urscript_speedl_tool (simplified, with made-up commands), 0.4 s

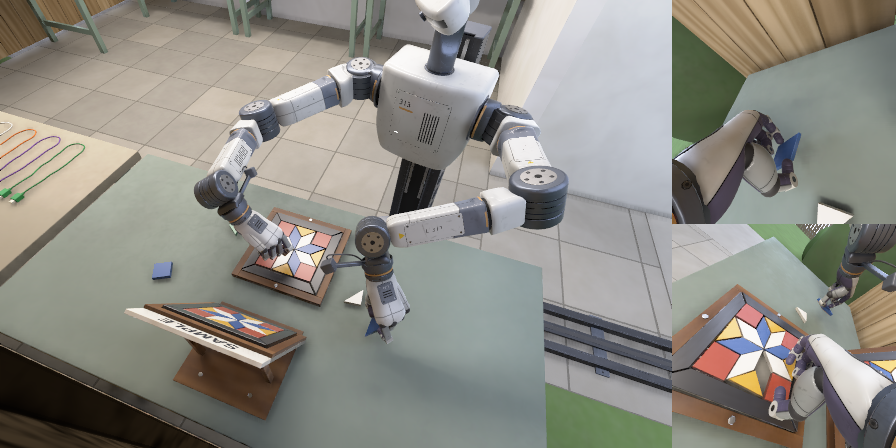R -148 739 501, 0 100 1, 91 1 -41, 23, tips 17 20 106, 17 73 108, 7 43 74, -10 40 65, -22 38 59. L 111 738 303, 0 100 0, -37 0 93, 14, tips 17 -25 107, 17 -66 108, 7 -44 65, -10 -40 58, -21 -40 53. Base. Camera 786, 2 78 63, 100 -3 0

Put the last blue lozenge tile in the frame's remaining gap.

right: speedl(in_tool([-0.016, -0.177, -0.053, 0.00, 0.00, 0.51]), a=5)
right: rq_move(193)
right: set_thumb([0.000, 0.000, 0.000])
right: set_index([0.000, 0.000, 0.000])
right: set_middle([0.000, 0.000, 0.000])
right: set_ring([0.000, 0.000, 0.000])
right: set_little([0.000, 0.000, 0.000])
left: speedl(in_tool([0.125, 0.232, -0.005, 0.01, 0.00, 0.57]), a=5)
left: rq_move(255)
left: set_thumb([0.000, 0.000, 0.000])
left: set_index([0.000, 0.000, 0.000])
left: set_middle([0.000, -0.003, -0.004])
left: set_ring([-0.001, -0.002, -0.002])
left: set_little([-0.001, -0.002, -0.003])
set_base([0.000, 0.000, 0.000])
